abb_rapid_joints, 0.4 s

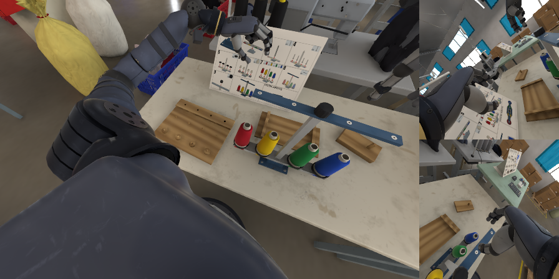R joints 134 13 -109 96 101 -101 124, 497 -61 356, 2 1 -100, 62 -78 0, 60, tips 15 9 124, 24 84 125, 7 84 125, -10 40 66, -21 39 60. L joints 31 62 -11 103 114 -54 -41, 546 269 278, 36 -49 -79, -45 65 -61, 44, tips 15 -17 125, 24 -77 125, 6 -76 125, -10 -40 66, -22 -39 60. Torso joints 605. Base. Head 44 60. Camera 98 47 560, 36 35 -87, 70 -72 0
T_ROB_R: MoveAbsJ [133.8,13.0,-108.7,96.1,100.8,-101.3,123.8], vmax, fine, tool0;
T_ROB_R: g_MoveTo 60.2;
T_ROB_R: Set_thumb [15.4,9.2,124.3];
T_ROB_R: Set_index [24.0,84.3,125.1];
T_ROB_R: Set_middle [6.8,84.5,125.1];
T_ROB_R: Set_ring [-9.8,40.2,65.8];
T_ROB_R: Set_little [-21.4,38.7,59.8];
T_ROB_L: MoveAbsJ [30.9,61.9,-11.1,103.2,113.6,-54.3,-41.2], vmax, fine, tool0;
T_ROB_L: g_MoveTo 44.3;
T_ROB_L: Set_thumb [14.7,-17.0,124.6];
T_ROB_L: Set_index [23.7,-76.7,125.2];
T_ROB_L: Set_middle [6.3,-75.9,125.2];
T_ROB_L: Set_ring [-9.8,-40.1,66.1];
T_ROB_L: Set_little [-21.6,-39.0,59.7];
Set_torso [605.2];
Set_base [0.0,0.0,0.0];
Set_head [44.0,60.1];

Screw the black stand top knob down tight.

Stop;
